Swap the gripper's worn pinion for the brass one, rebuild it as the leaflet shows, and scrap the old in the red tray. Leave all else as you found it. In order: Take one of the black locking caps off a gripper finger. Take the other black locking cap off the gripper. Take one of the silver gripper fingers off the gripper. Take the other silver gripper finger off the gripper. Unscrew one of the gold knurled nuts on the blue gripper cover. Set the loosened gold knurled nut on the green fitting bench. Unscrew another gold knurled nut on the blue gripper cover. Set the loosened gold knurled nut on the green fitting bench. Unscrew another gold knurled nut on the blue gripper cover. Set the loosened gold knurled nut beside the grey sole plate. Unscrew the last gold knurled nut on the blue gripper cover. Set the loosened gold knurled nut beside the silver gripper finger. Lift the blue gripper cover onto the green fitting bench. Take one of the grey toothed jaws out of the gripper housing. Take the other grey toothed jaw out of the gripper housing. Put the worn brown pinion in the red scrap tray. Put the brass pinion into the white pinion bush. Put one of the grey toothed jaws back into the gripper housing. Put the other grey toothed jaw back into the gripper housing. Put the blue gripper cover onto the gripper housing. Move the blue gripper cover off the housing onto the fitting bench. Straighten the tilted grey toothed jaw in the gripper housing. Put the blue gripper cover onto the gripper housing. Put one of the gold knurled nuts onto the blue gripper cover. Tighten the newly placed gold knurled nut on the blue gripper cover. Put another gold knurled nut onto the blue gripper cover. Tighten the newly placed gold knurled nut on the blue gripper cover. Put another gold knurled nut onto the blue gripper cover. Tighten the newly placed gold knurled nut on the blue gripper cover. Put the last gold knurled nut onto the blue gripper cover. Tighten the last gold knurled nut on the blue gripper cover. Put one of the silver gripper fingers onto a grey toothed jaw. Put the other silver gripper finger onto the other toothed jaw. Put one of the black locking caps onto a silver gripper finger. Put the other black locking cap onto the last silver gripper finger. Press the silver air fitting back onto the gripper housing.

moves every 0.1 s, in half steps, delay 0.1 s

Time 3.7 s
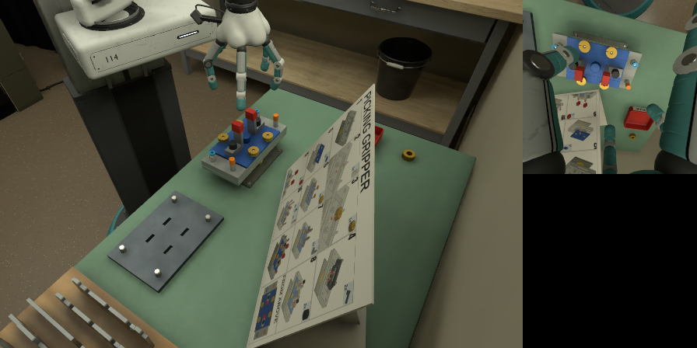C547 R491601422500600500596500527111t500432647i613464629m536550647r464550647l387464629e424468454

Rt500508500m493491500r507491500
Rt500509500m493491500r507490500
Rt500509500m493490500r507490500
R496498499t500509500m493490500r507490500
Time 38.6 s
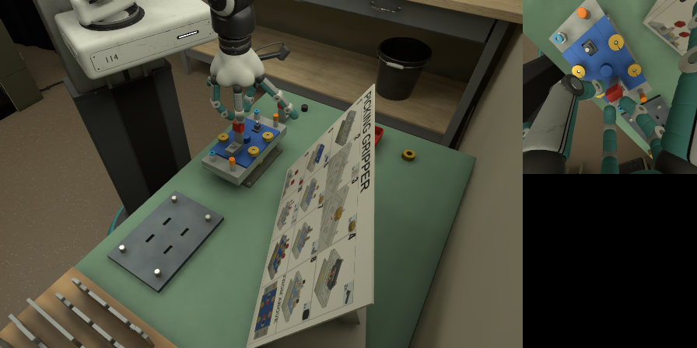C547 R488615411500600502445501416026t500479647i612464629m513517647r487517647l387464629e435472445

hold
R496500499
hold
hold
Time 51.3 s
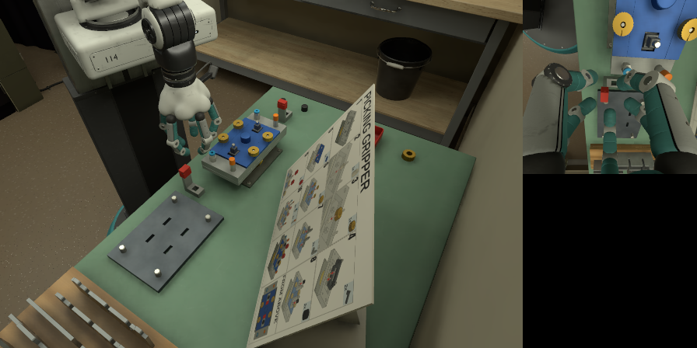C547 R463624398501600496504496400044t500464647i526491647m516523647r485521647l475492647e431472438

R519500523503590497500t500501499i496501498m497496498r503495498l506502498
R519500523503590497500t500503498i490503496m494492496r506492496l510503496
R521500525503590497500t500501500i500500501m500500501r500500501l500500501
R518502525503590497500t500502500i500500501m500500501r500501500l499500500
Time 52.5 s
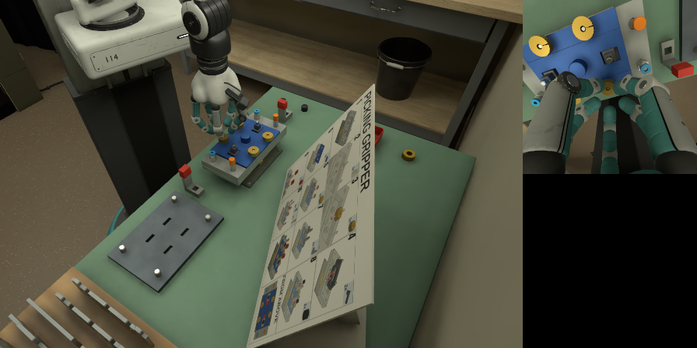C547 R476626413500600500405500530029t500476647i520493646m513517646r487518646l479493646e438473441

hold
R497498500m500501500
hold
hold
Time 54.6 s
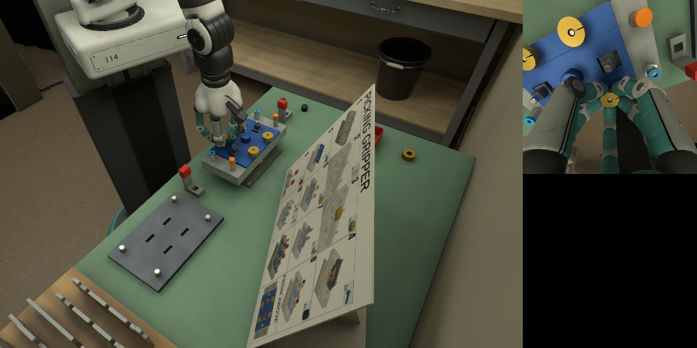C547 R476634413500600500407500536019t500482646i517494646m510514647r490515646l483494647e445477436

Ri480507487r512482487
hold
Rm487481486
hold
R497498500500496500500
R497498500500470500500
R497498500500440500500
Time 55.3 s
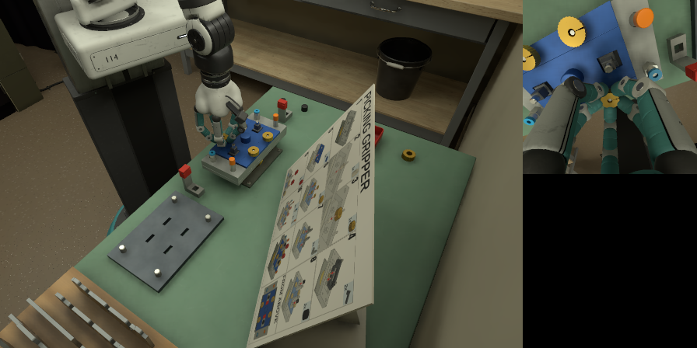C547 R476634413500600500406500534018t500483646i516494646m510514647r490514646l484494646e445477436

R497498500500418500500
R497498500500406500500
R497498500500400500500
R497498500500398500500m488480486r512482487l521510487
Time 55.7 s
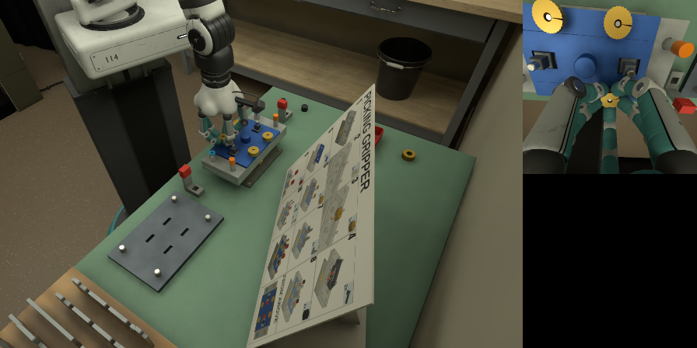C547 R476634413500600500403500477018t500483646i516494646m510514647r490514646l484494646e445477436

R497498500501400499500
R497496500501400499500
R497498500500398500500
R497498500500398500500
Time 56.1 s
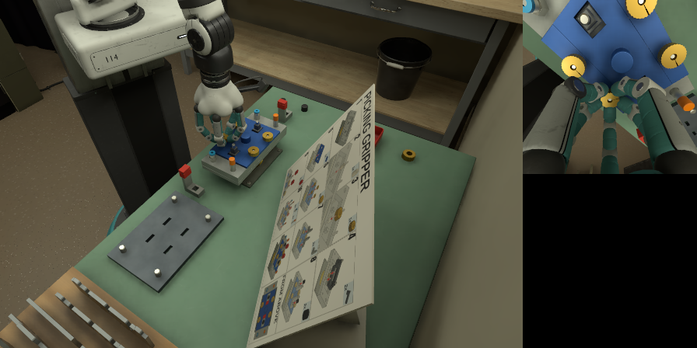C547 R476634413500600500439500421018t500483646i516494646m510514647r490514646l484494647e445477436

R497496500500400500500
R497498500500400500500
R497498500500398500500
R497496500500398500500
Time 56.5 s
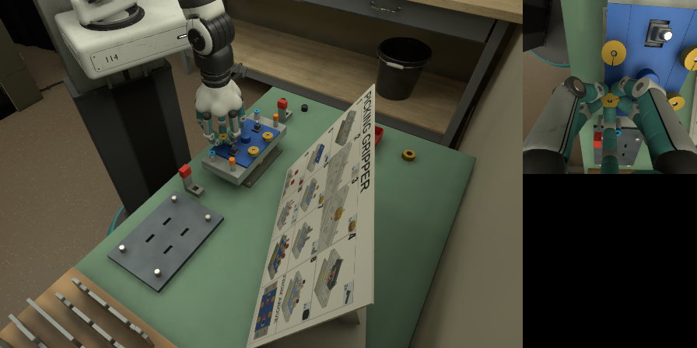C547 R476634413500600500512500401018t500483646i516494646m510514647r490514646l484494647e445477436

R499498499500398500500
R499498499500398500500
R497496500500400500500
R497498500501400499500
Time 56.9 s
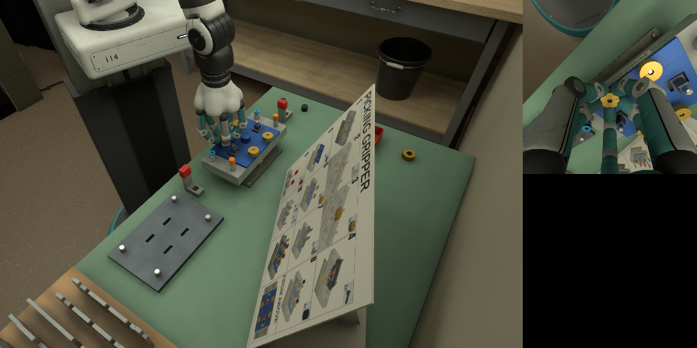C547 R476634413499600500584500446018t500483646i516494646m510514647r490514646l484494647e445477436

R497498500501398499500i481508487l521510485
R497496500500398500500
R497498500500398500500
R499498501500400500500
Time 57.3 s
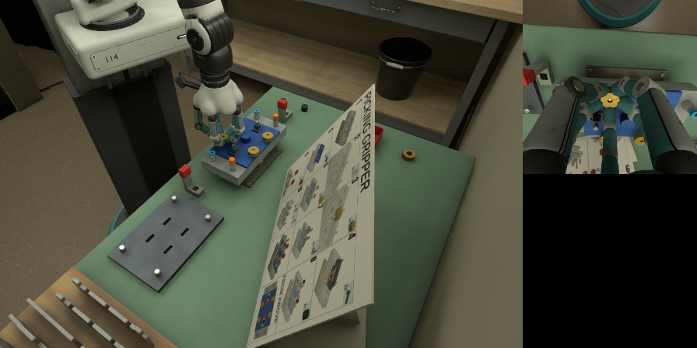C547 R476634413500600500598500521018t500483646i516494646m510514647r490514646l484495646e445477436

R499496501500400500500
R497496500500398500500
R497498500499400499500t500511494i485506491m491484490r509486491l516508490
R497496500499412499500t500504498i495502497m497494497r503495497l506503497
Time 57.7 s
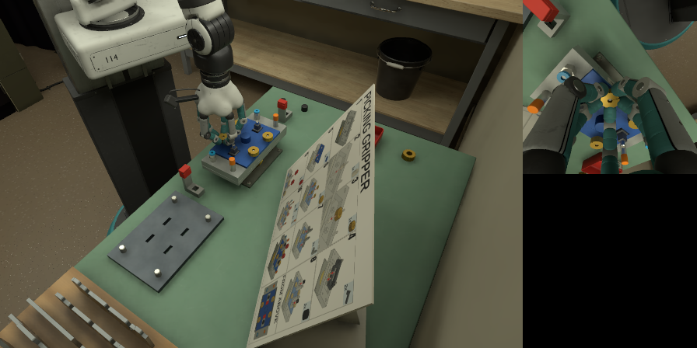C547 R476634413500600500555500584018t500483646i516494646m510514647r490514646l484495646e445477436

R497496500500430500500t500499500i501500500m500501500r499500500l499500500
R497496500500460500500
R497496500500492500500t500499500m500500499r500501500
R497494500500528500500i500500499m501500499r500501499l500500499
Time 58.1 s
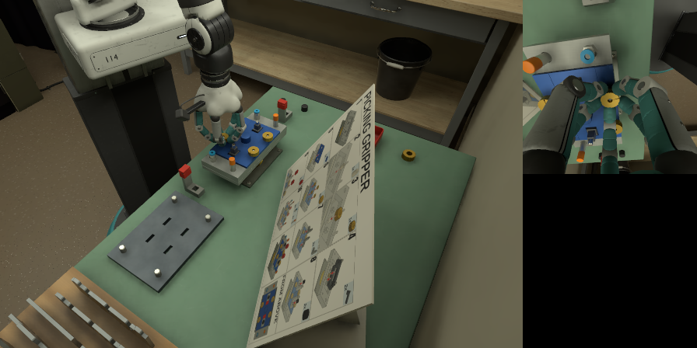C547 R476633413500600500506500600022t500481646i518494646m511516647r488516647l482494647e444477436

R499492501500558500500t500497499i502499499m502501499r499502499l498500499
R499494501500582500500t500497499i503499499m502502499r498502499l496499499
R497496500500596500500i503499500m502502500l497499500
R497496500500600500500t500499500m502502500l497499500
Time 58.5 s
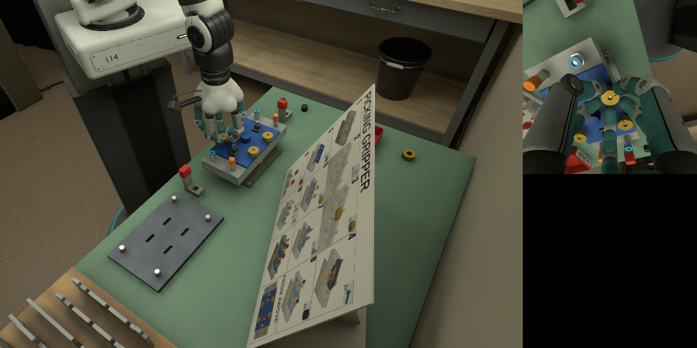C547 R476632413500600500535500594025t500480646i519493646m512517646r488517646l481494646e444476437

R497498500500600500500t500499501i501500501l498499501
R497500500500600500500t500499501r500501501
R497500500500602500500
R497498500500602500500t500499500
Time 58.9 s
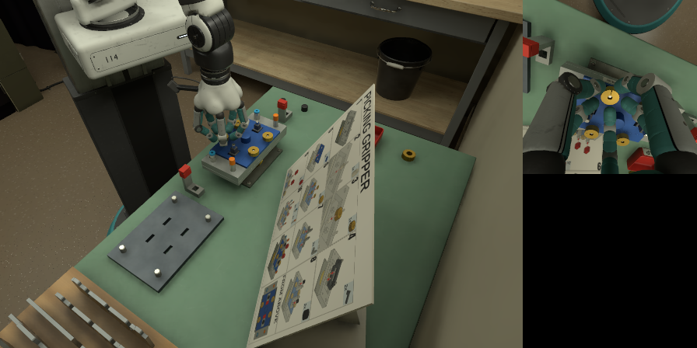C547 R476632413500600500590500543029t500478646i522493646m514519646r487518646l478493646e444476437

R497498500500600500500
R497498500499600499500
R497498500499602499500r499500500
R497500500501602499500
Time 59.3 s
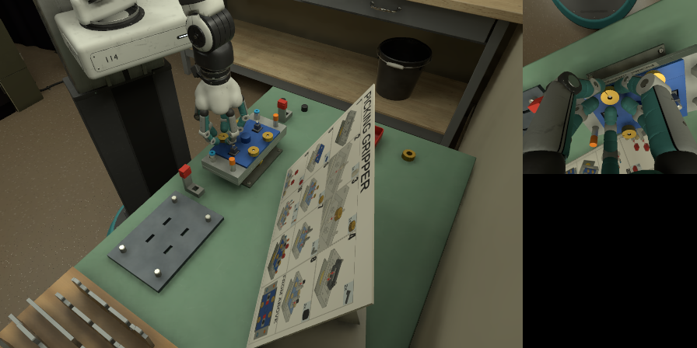C547 R476632413500600499591500458030t500477646i522493646m514519646r487519647l477493647e444476437

R497500500501600499500
R497498500500600500500i501500500
R499498501500602500500
R499498501500602500500
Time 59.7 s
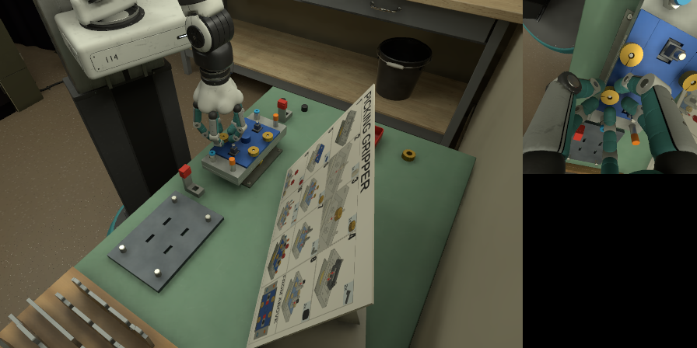C547 R476632413500600500535500406031t500476646i522493646m514519646r486519647l477493647e444476437

R497498500500600500500
R497498500500600500500m499501501
R497500500500602500500
R497500500500602500500
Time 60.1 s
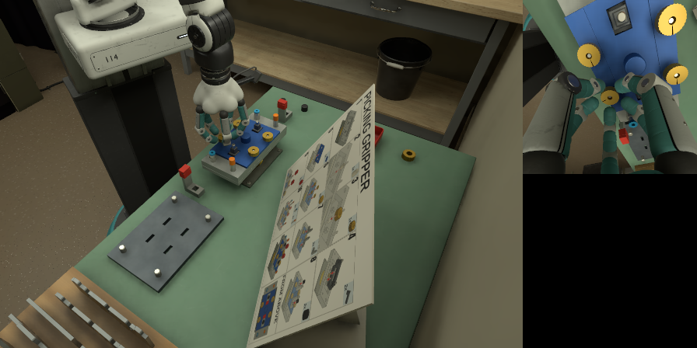C547 R476632413499600500458500409031t500476646i523493646m514519646r486519647l477493647e444476437

R497500500499600499500
R497502500499600499500
R497502500500600500500
R497504500500600500500t500501501i500501501m499498500r501498500l502501500
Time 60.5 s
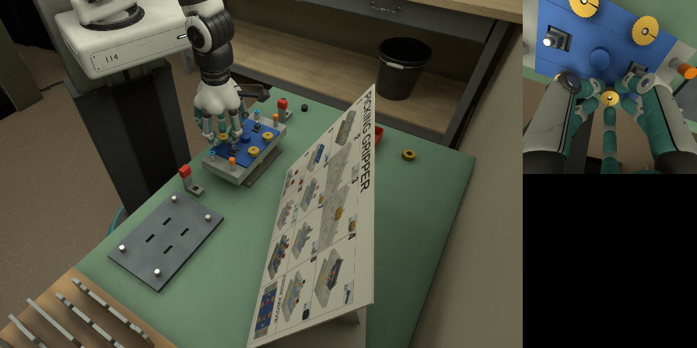C547 R476633413500600500406500465031t500476646i522492646m514519647r486519647l477493647e444476437

R499504499500588500500t500504501i497502501m497495500r503496500l505502500
R499502499500570500500r503496500
R497498500500540500500t500506500i495502500m496495500r504495500l505502500
R499498501500514500500t500506500i494502500m496495500r504495500l506502500
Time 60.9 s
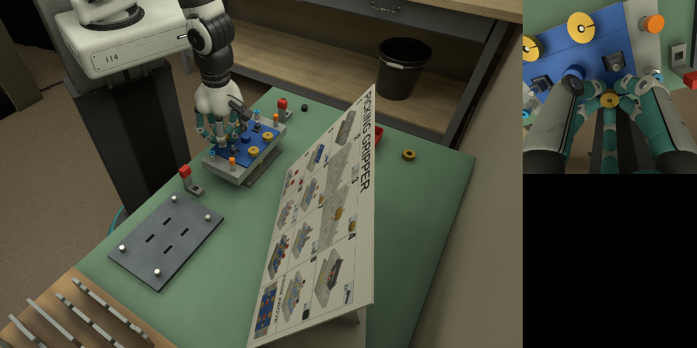C547 R476633413500600500403500524026t500479647i521493647m512517647r487517647l480494647e445477436

Rt500502499m499499499r501499499l501500499
Rt500505498i495501498m495495497r503495497l505501497
R497500500500494500500t500510494i487504492m490487491r508487492l514504492
R497500500500468500500t500516491i480506486m485481486r513481487l522506487
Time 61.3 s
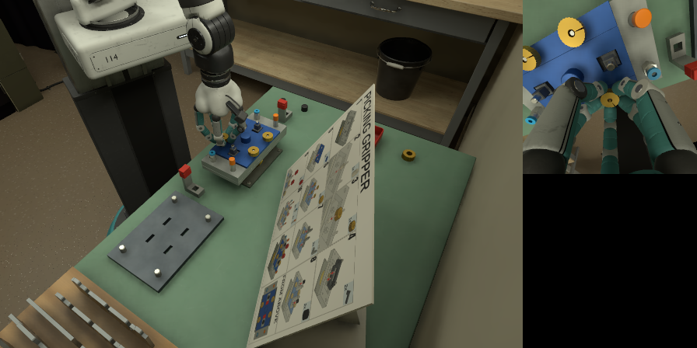C547 R476633413499600500407499536022t500481648i517495648m512515648r489516648l482495648e445477436

R497498500501440499500i481506488l521506488
R497498500501420499500r514483487
R497498500499406499500t500516491i480505487m485481485r515482486l522507487
R496496502499400499500t500517490i479506486m485480484r516481485l523508485
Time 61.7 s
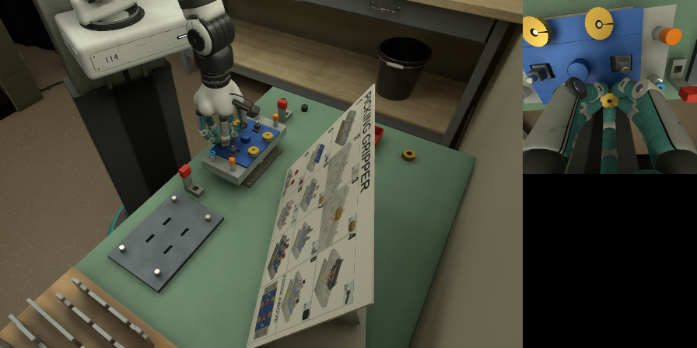C547 R476634413500600501400500496019t500483647i516496646m510514647r489514647l483495647e445477436

R497498500500398500500
R497498500500398500500
R497496500501398499500
R497496500501400499500
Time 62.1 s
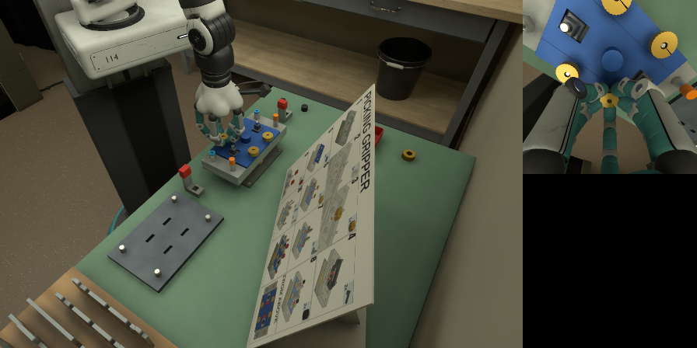C547 R476634413500600500432500427018t500483647i516495646m511513647r490514647l483496647e445477436

R497498500500400500500
R497496500500398500500m483482484l523506485
R497496500500398500500
R497498500500400500500
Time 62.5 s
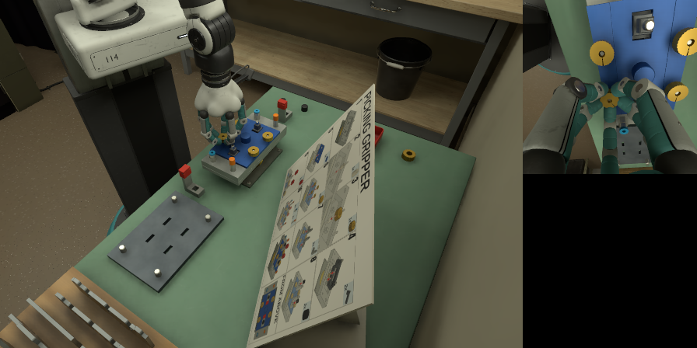C547 R476633413500600500503500400018t500483647i516495646m511513647r490514647l483496647e445477436

R497496500500400500500
R497496500500398500500
R496498499501398499500
R496496499501398499500
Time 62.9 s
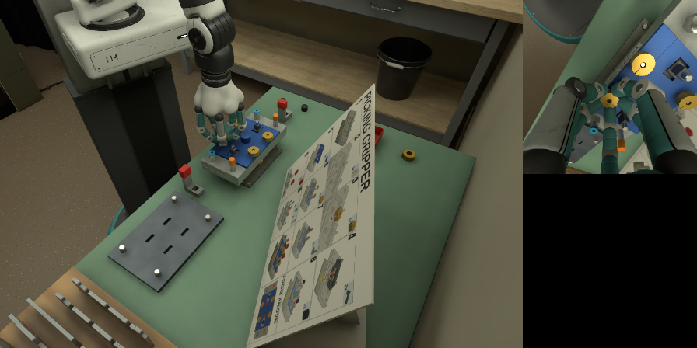C547 R476633413499600500572500431018t500483647i516495646m511513647r490514647l483495647e445477436

R497496500500398500500
R499496499500398500500
R499496499500400500500
R499496499499400499500
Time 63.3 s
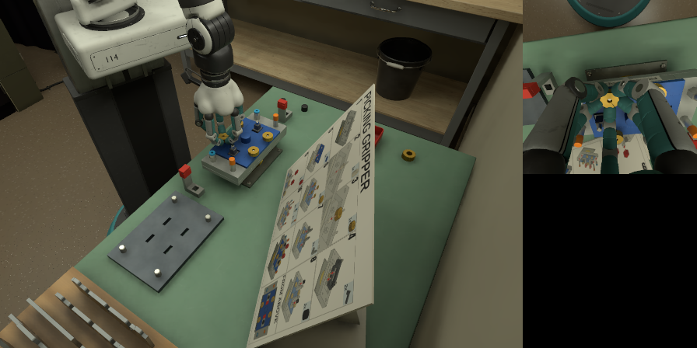C547 R476633413500600500600500493018t500483647i516495646m511513647r489514647l483495646e445477436

R499496499499398499500
R499496499500398500500
R499496499500400500500
R499496499500402500500t500513493i484505490m487486489r512485489l517504490
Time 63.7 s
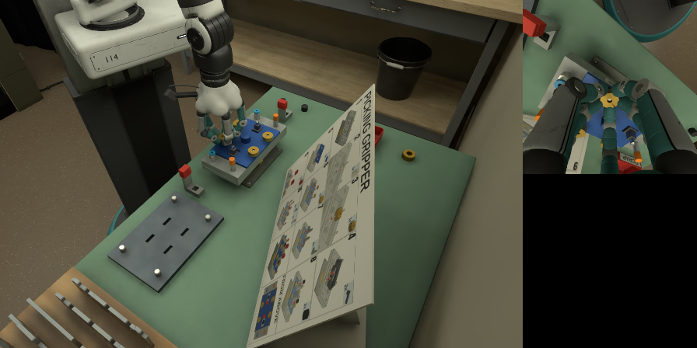C547 R476633413500600500569500572018t500483647i516495646m511513647r489514647l483495646e445477436

R499496499500412500500t500504498i494502497m495495497r504495497l506502497
R497496500500428500500t500499500i500499500m501500500r500501500l499500500
R497496500500460500500i500499500
R499496501500492500500t500499500i500499500m500500499r500500499
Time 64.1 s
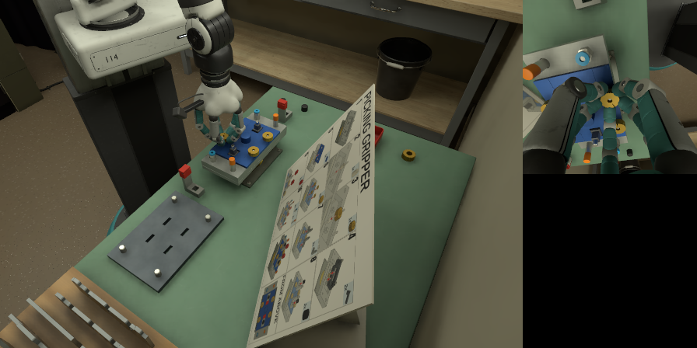C547 R476633413500600500510500599021t500482647i517495647m511515648r489515647l482495647e444477436

R499494501499528499500i500500499m500500499r500500499l500500499
R497492500499558499500t500497499i502499499m501502499r499502499l497499499
R497494500500582500500t500495499i504499499m503505499r497504500l495498500
R497496500500596500500t500496499i505498499r498503500
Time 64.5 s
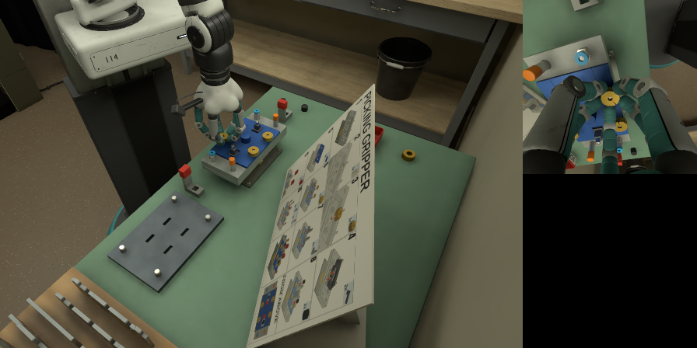C547 R476632413500600499527500596024t500480647i519494647m513516647r488516647l481495646e444476437

R497498500500600500500t500498500i503499500m501503500l498499500
R496498502501600499500m500501500
R497498500501600499500
R497498500500602500500m499499500
